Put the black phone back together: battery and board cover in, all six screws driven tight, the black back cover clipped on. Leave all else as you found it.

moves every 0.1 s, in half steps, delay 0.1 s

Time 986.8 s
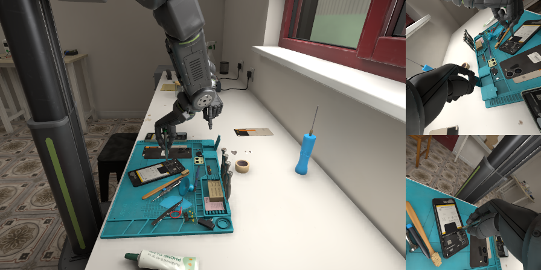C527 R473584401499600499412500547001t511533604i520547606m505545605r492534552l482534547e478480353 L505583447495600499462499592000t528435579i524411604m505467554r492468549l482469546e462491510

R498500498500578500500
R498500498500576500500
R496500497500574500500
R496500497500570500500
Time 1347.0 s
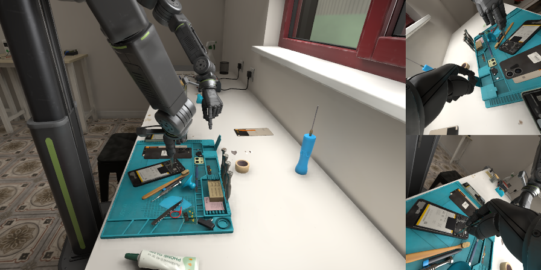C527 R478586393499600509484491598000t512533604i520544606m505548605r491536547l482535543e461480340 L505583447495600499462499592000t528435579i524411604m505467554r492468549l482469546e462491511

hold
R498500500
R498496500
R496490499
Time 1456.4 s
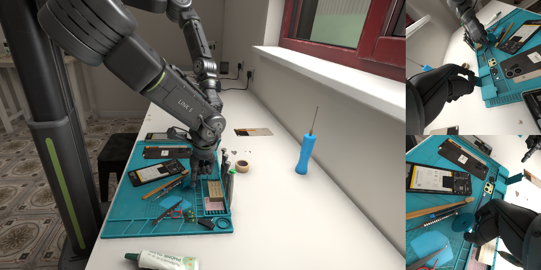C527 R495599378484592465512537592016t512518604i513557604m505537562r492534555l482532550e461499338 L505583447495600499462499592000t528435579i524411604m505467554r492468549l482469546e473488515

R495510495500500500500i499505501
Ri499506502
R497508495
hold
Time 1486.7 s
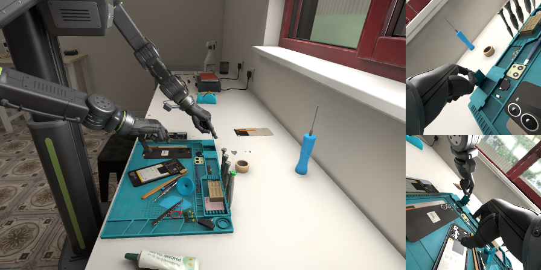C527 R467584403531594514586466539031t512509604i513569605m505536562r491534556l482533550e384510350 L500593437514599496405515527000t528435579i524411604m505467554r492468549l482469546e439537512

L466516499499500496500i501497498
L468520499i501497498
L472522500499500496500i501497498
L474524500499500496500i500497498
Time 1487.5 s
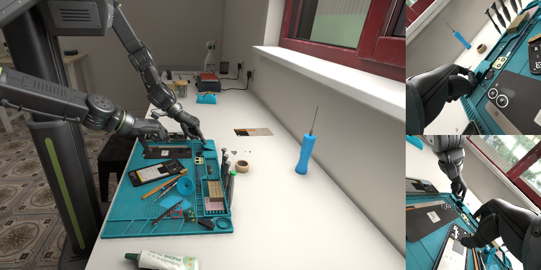C527 R467584403531594514586466539031t512509604i513569605m505536562r491534556l482533550e384510350 L491600436518598495405519527000t528435579i524411604m505467554r492468549l482469546e432540512

L494516501
hold
Li500497498
Li500497497
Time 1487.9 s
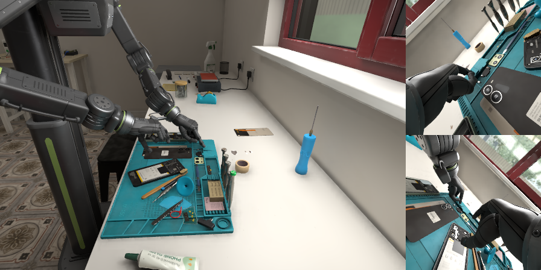C527 R467584403531594514586466539031t512509604i513569605m505536562r491534556l482533550e384510350 L491602436520598494406521526000t528435579i524410604m505467554r492468549l482469546e431541511

hold
Li501498497
hold
Li501500500
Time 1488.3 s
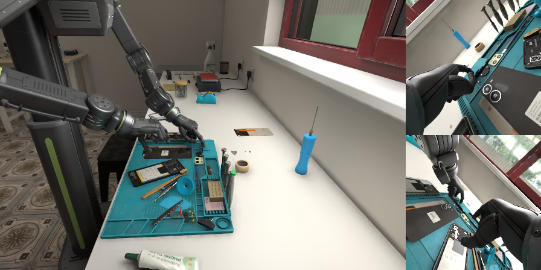C527 R467584403531594514586466539031t512509604i513569605m505536562r491534556l482533550e384510350 L491602436520598494406521526000t528435579i524407601m505467554r492468549l482469546e431541511

L502498502i500501501
hold
Li500500501
hold
hold
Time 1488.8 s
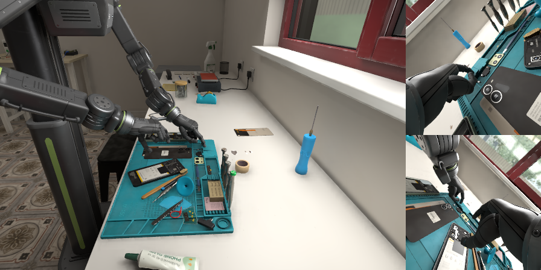C527 R467584403531594514586466539031t512509604i513569605m505536562r491534556l482533550e384510350 L491602436520598494406521526000t528435579i525407602m505467554r492468549l482469546e431541511

hold
L500504502
L500510502
L498514502
L498516502
L498520502
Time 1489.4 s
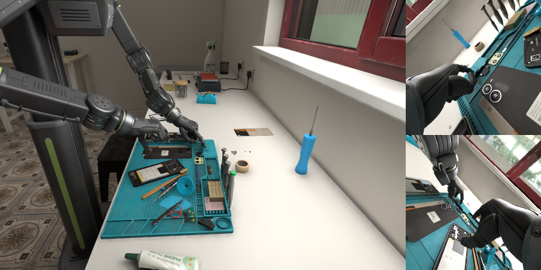C527 R467584403531594514586466539031t512509604i513569605m505536562r491534556l482533550e384510350 L491603436520598494406521527000t528435579i525406602m505467554r492468549l482469546e430541510

L500520502i500502501
L502520502i500504501
Li499506502
L502514502i499507502
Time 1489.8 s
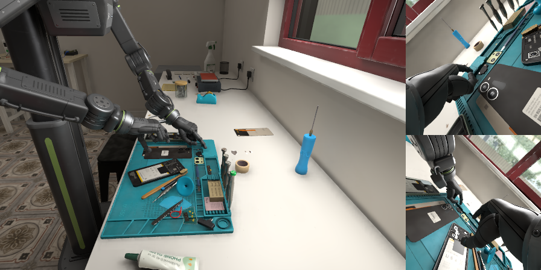C527 R467584403532594514586465539031t512509604i513569605m505536562r491534556l482533550e384510350 L491605436522597493406523526000t528435579i524403600m505467554r492468549l482469546e430542510

L502516502i500508503
hold
Li500509504
Li500510504
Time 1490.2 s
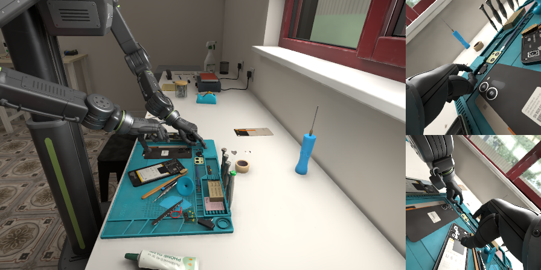C527 R467584403532594514586465539031t512509604i513569605m505536562r491534556l482533550e384510350 L491605436522597493406524526000t528435579i524403599m505467554r492468549l482469546e429542510

hold
Li500511505
Li500512505
L501512504i500513505
L501500504i500512504
L501484504i500513505
L501464508503502507500
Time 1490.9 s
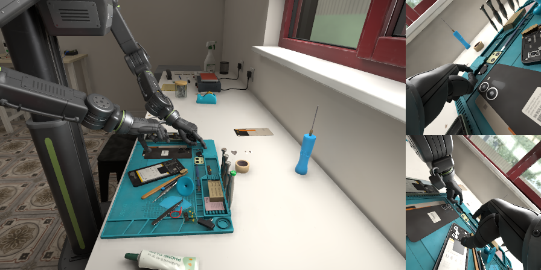C527 R467584403532594514586465539031t512509604i513569605m505536562r491534556l482533550e384510350 L491605436522597493406523526000t528435579i525405600m505467554r492468549l482469546e430542510

L499442516502506502500i499512504
L497422532500514500500i499508502e516480567
L496408548497522495500i500496498e520468592
L496404564495528493500i500492498e520454615
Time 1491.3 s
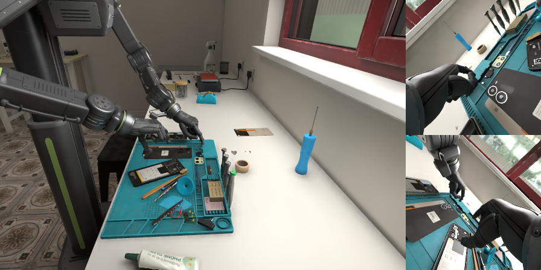C527 R467584403531594514586466539031t512509604i513569605m505536562r491534556l482533550e384510350 L491596439521598493407522530000t528435579i524418605m505467554r492468549l482469546e432539519

L496404578495534493500i500491497
L496412592493538491500
L494424604493542491500
L492436614492544489500
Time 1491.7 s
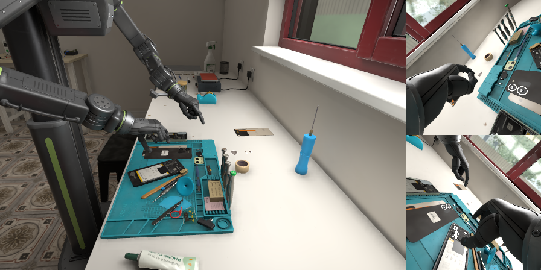C527 R467584403531594514586466539031t512509604i513569605m505536562r491534556l482533550e384510350 L491581451523596486416527546000t528435579i524408602m505467554r492468549l482469546e433529540

L491444618492546489500
L491450620492546489500
L493454618493544491500
L493460606493540491500
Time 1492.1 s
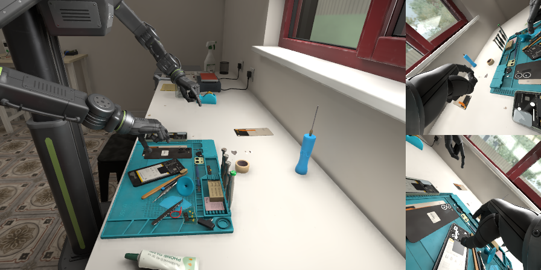C527 R467584403531594514586466539031t512509604i513569605m505536562r491534556l482533550e384510350 L490572469525594476432534564000t528435579i524408602m505467554r492468549l482469546e430513559

L496464592493534493500
L497472570495526495500
L496480550496518497500
L498490528
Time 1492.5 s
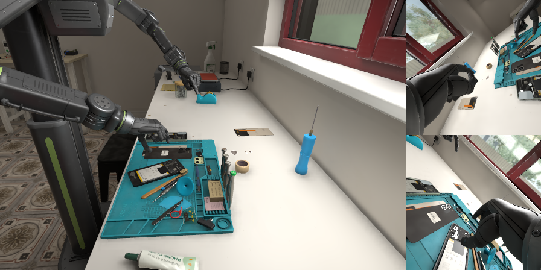C527 R467584403531594514586466539031t512509604i513569605m505536562r491534556l482533550e384510350 L489566483524592469446539574000t528435579i524408602m505467554r492468549l482469546e430499568

hold
hold
hold
hold
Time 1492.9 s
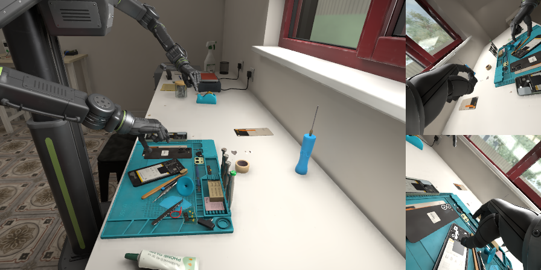C527 R467584403531594514586466539031t512509604i513569605m505536562r491534556l482533550e384510350 L489566485523592468448540576000t528435579i524408602m505467554r492468549l482469546e430497568

hold
hold
L498500498
hold
hold
L498500498
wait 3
Rt500499500i500502500
Rt500495501i500507501
Rt500488501i500514500
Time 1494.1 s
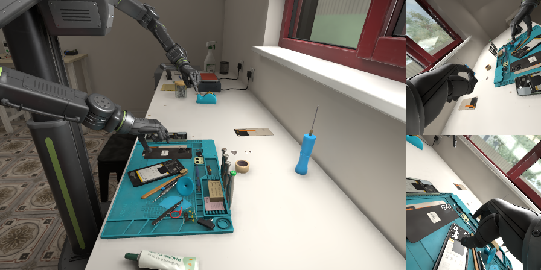C527 R467584403531594514586466539034t512508605i513572606m505536562r491534556l482533550e384510350 L489566485523592468448539576000t528435579i524408602m505467554r492468549l482469546e430497568

Rt500484499i500516498
Rt500486498i500512498
Ri500507498
hold
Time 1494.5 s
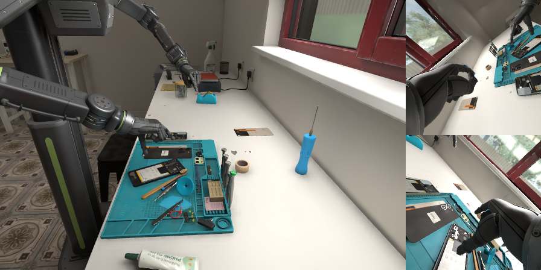C527 R467584403531594514586466539059t512491604i512588604m505536562r491534556l482533550e384510350 L489566485523592468448539576000t528435579i524408602m505467554r492468549l482469546e430497568

hold
R500500502i500498501
R506502511499504504500t500505501i500490498
R516506525499510508500t500509500i500483491
R529512545498516516500t500512495i500486489
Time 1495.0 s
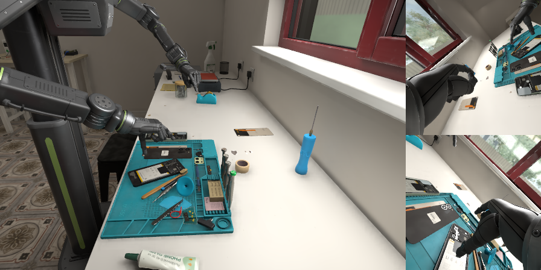C527 R468585404530594513587467537050t512494604i512578603m505536562r491534556l482533550e387511349 L489566485523592468448539576000t528435579i524408602m505467554r492468549l482469546e430497568

R541518563495522521500t500513488
R550522579492528527500t500510487i500497494
R555526590491530531500t501512498i501491497r500500499
R553528589491530531500t500498501i500499498e574606585
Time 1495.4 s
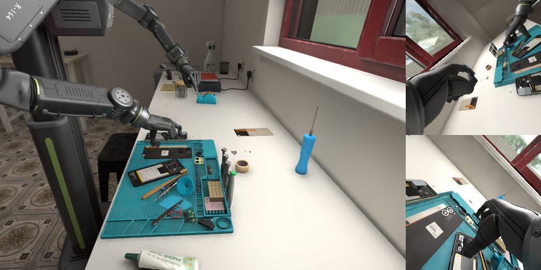C527 R476588415519598507595479524031t513509593i513568592m505536562r491534556l482533550e402524351 L489566485523592468448539576000t528435579i524408602m505467554r492468549l482469546e430497568

R548532582493528529500t500504498i500497499e557596598
R538538567494524525500t499498495i499504500e544578594
R528542551495520521500i500502500e536558583
R521542536498514516500t500498498e527540563
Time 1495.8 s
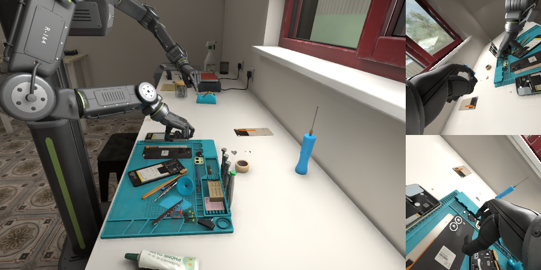C527 R482595427505600501599495510030t512510591i513569591m505536562r491534555l482533550e410537365 L489566485523592468448539576000t528435579i524408602m505467554r492468549l482469546e430497568

R515536523498510512500
R508524511499506506500
hold
hold
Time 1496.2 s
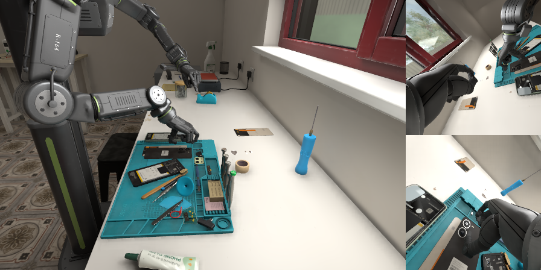C527 R484599430500600500600500506031t513509591i513569591m505536562r491534555l482533550e413541371 L489566485523592468448539576000t528435579i524408602m505467554r492468549l482469546e430497568

hold
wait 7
R498508498
R498516500
R498522500
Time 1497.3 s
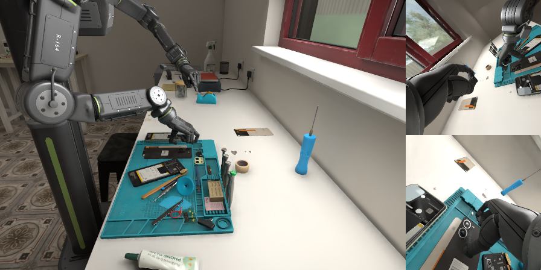C527 R484600430500600500600500506031t513509591i513569591m505536562r491534555l482533550e413541371 L489566485523592468448539576000t528435579i524408602m505467554r492468549l482469546e430497568

R498524500
R498522500
R500516500
R498510500
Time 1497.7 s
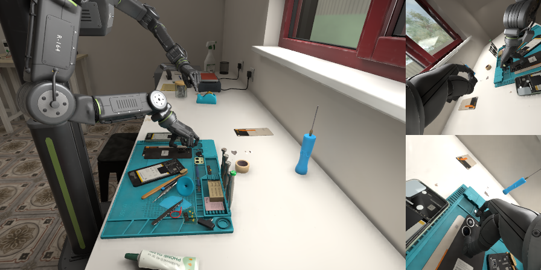C527 R484604430500600500600500506031t513509591i513569591m505536562r491534555l482533550e413541372 L489566485523592468448539576000t528435579i524408602m505467554r492468549l482469546e430497568

hold
hold
hold
hold
R500502498
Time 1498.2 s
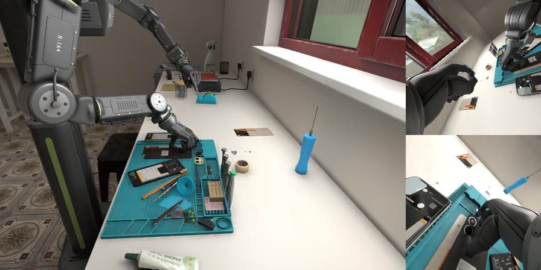C527 R484605430500600500600500506031t513509591i513569591m505536562r491534555l482533550e413541372 L489566485523592468448539576000t528435579i524408602m505467554r492468549l482469546e430497568

hold
R500502498
R498502500
R498502500
R498502500
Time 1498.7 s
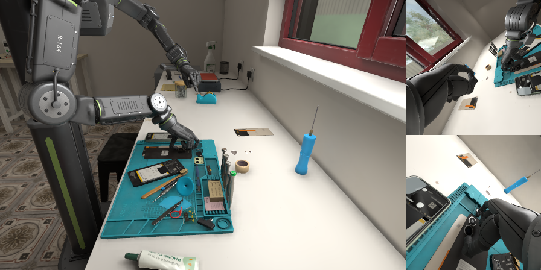C527 R485605430500600500600500506031t513509591i513569591m505536562r491534555l482533550e413542373 L489566485523592468448539576000t528435579i524408602m505467554r492468549l482469546e430497568

hold
hold
hold
hold
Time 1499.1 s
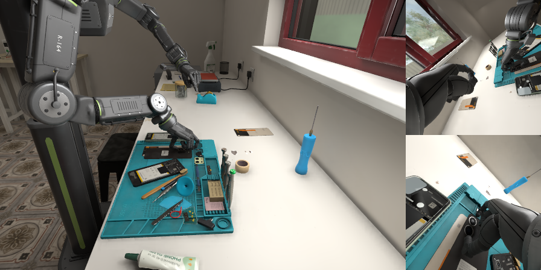C527 R484605430500600500600500506031t513509591i513569591m505536562r491534555l482533550e413542373 L489566485523592468448539576000t528435579i524408602m505467554r492468549l482469546e430497568

hold
hold
R498504500i500501500
hold
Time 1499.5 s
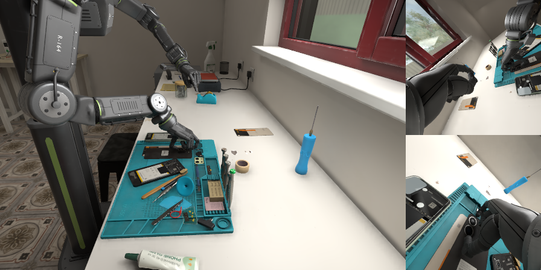C527 R485605430500600500600500506031t513509591i513569591m505536562r491534555l482533550e413542373 L489566485523592468448540576000t528435579i524408602m505467554r492468549l482469546e430497568

hold
hold
Ri500500501
hold
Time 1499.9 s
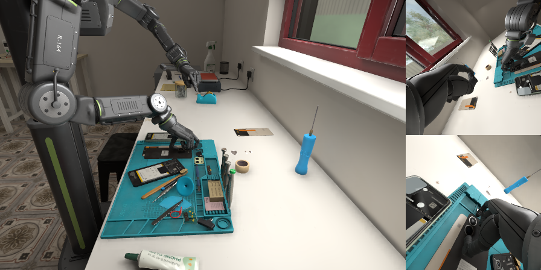C527 R484605430500600500600500506031t513509591i513570591m505536562r491534555l482533550e413542373 L489566485523592468448540576000t528435579i524408602m505467554r492468549l482469546e430497568

hold
hold
hold
hold
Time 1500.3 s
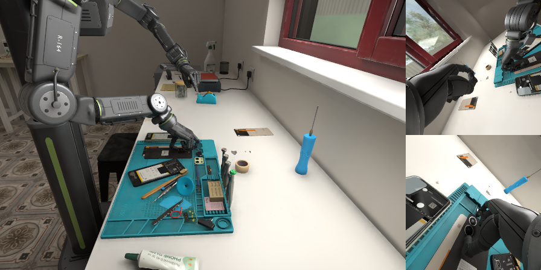C527 R485605430500600500600500506031t513509591i513569591m505536562r491534555l482533550e413542373 L489566485523592468448540576000t528435579i524408602m505467554r492468549l482469546e430497568

hold
Rt500501500i500499500
Rt500504500i500496500
Rt501507499i501493499m501500498r500500498l500500498
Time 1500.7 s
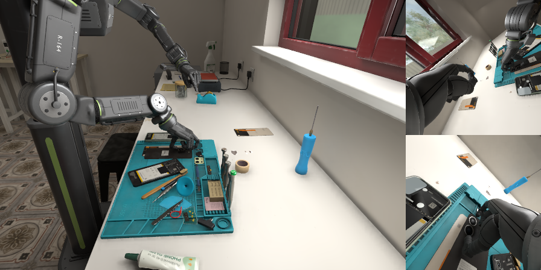C527 R485605430500600500600500506030t513510591i513569591m505536562r491534555l482533550e413542373 L489566485523592468448540576000t528435579i524408602m505467554r492468549l482469546e430497568

Rm501500497
R498504498t501509499i501492499r500500498l501500498
Rt501508499i501493499m500500497r500500498l501500498
Rm500500497r500500498
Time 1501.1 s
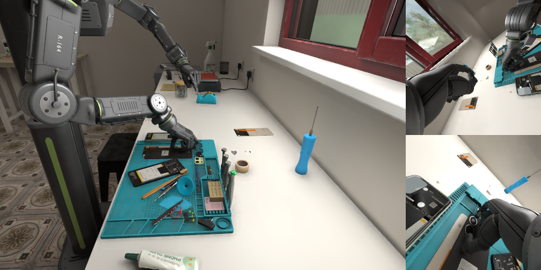C527 R484606430500600500600500506024t513514590i513564591m506536559r492534553l483533548e413542373 L489566485523592468448540576000t528435579i524408602m505467554r492468549l482469546e430497568

Rt501509498i501492498r500500498l500500498
Rm500500497r500500498l500500498
Rr500500498
Rm500500498r500500498l500501498
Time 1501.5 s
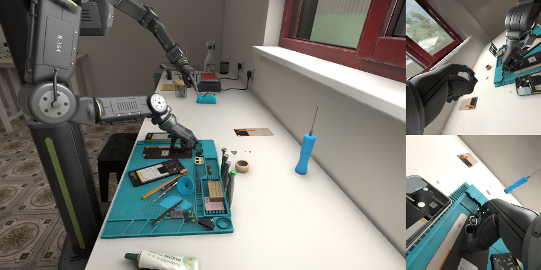C527 R484606430500600500600500506024t513514590i513565591m506536555r492534550l482533545e413542373 L489566485523592468448540576000t528435579i524408602m505467554r492468549l482469546e430497568

hold
Rm500501498r500501498
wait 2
R500500498
R500496498
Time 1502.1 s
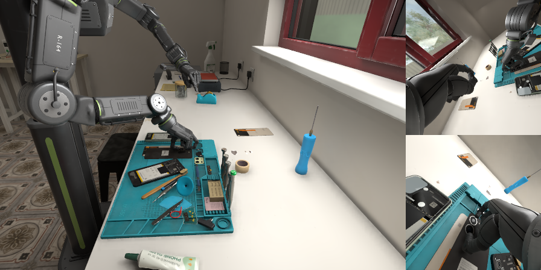C527 R484605430500600500600500506024t513514590i513565591m506537553r492535548l482534544e413542373 L489566485523592468448540576000t528435579i524408602m505467554r492468549l482469546e430497568

R500490498r500501499l500501499
R500486498
R498480498t500507498
R498480500t500506499i501492498
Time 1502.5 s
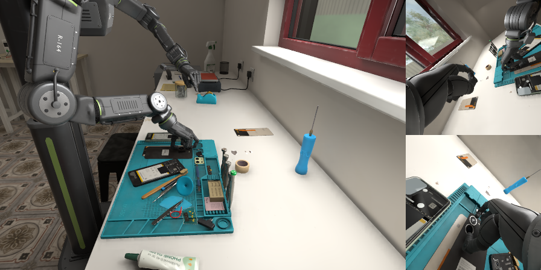C527 R484604430500600500600500506024t513515591i513565591m506537553r492536547l482535543e413541372 L489566485523592468448539576000t528435579i524408602m505467554r492468549l482469546e430497568

R498478500t500503499i501495499
R498478500i501496499
R498476500m500500501r500500501l500500501
R498478500t500503499
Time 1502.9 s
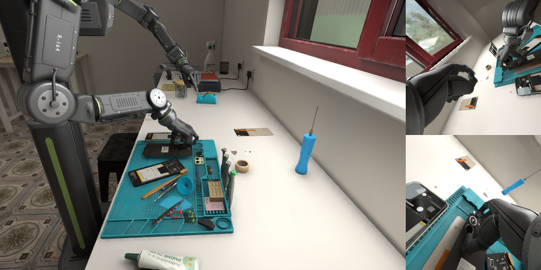C527 R484600430500600500600500506024t513514591i514565591m506537553r492536547l482535543e413541371 L489566485523592468448540576000t528435579i524408602m505467554r492468549l482469546e430497568

hold
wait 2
R500498498
hold
hold
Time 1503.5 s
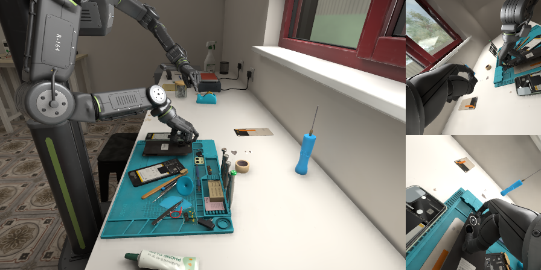C527 R484598430500600500600500506024t513514591i514565591m506537554r492536548l482535544e413541371 L489566485523592468448539576000t528435579i524408602m505467554r492468549l482469546e430497568

hold
R495498493500496500500
R492496485498492500500
R488494474496486499500
R484494463494480499500
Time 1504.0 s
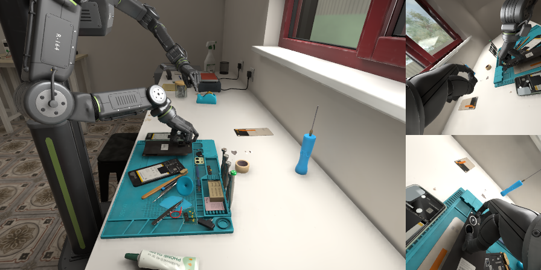C527 R484598429500600499600500508024t513514591i514565591m506537554r492536548l482535544e413539368 L489566485523592468448540576000t528435579i524408602m505467554r492468549l482469546e430497568

R479496452494472497500
R475498443492466497500
R473498437490462496500e511444417
R470500433490460496500e515436417
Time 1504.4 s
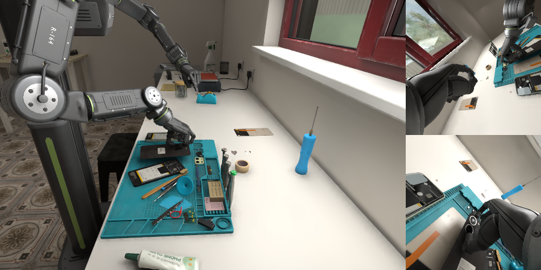C527 R481598421502600496597499524024t513514591i514565591m506537554r492536548l482535544e415533356 L489566485523592468448540576000t528435579i524408602m505467554r492468549l482469546e430497568

R472498437490460496500
R475500441492464497500
R479504452494472497500
R484510461496482499500
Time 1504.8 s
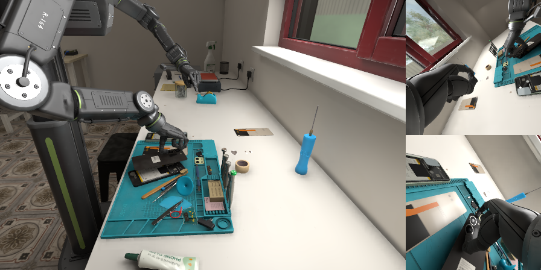C527 R477598411505600492590499544024t513514591i514565591m506537554r492536548l482535544e417522345 L489566485523592468448539576000t528435579i524408602m505467554r492468549l482469546e430497568

R488516474498490500500
R492520485
hold
R498508498
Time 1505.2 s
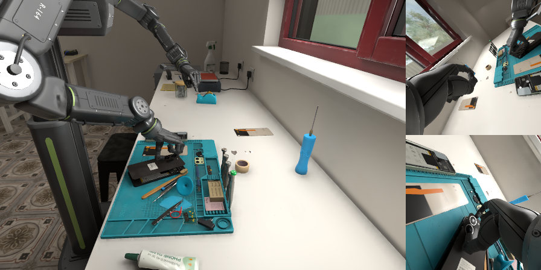C527 R475600407506599491587499549024t513514591i514565591m506537554r492536548l482535544e418520343 L489566485523592468448539576000t528435579i524408602m505467554r492468549l482469546e430497568

hold
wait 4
R498500500498500500500
R498502500498498498500
R498504500496498497500
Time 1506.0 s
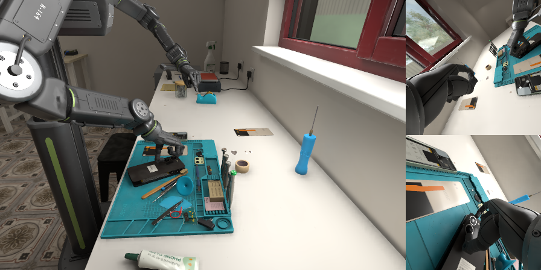C527 R475601407506599490587499549024t513514591i514565591m506537554r492536548l482535544e418521343 L489566485523592468448539576000t528435579i524408602m505467554r492468549l482469546e430497568

hold
R498504500
R498504502
R498504502
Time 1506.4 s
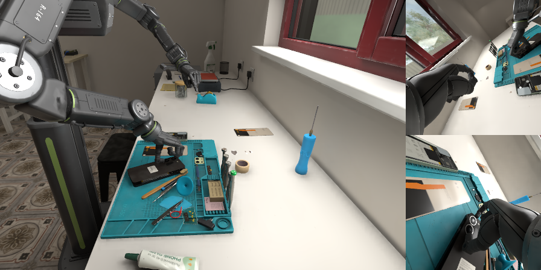C527 R475602407507599489587499550024t513514591i514565591m506537554r492536548l482535544e418521343 L489566485523592468448539576000t528435579i524408602m505467554r492468549l482469546e430497568

R498504500
R498504500
R498504500
R498504500
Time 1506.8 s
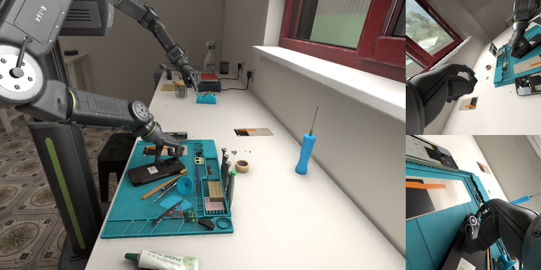C527 R475602407507599489587499550024t513514591i514565591m506537554r492536548l482535544e418522344 L489566485523592468448539576000t528435579i524408602m505467554r492468549l482469546e430497568

R498504500
R498504500
R498504500
hold
